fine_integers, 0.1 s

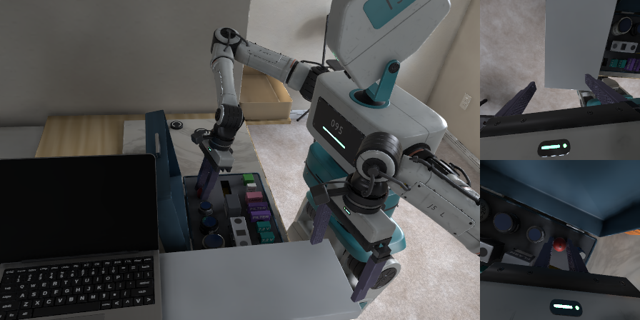R 436 -172 934, 26 1 -97, 4 -100 0, 33. L 350 320 1147, 0 0 -100, 0 -100 0, 128. Base. Camera 770 664 1749, -38 -70 -61, -91 40 10
43589,-17167,93389,-31108,-623,-4114,3267,34960,31991,114693,31416,0,4,12800,0,0,0

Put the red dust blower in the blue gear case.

43592,-17170,93290,-31076,-608,-4048,4767,34970,31991,114698,31416,2,1,12800,-2,12,2
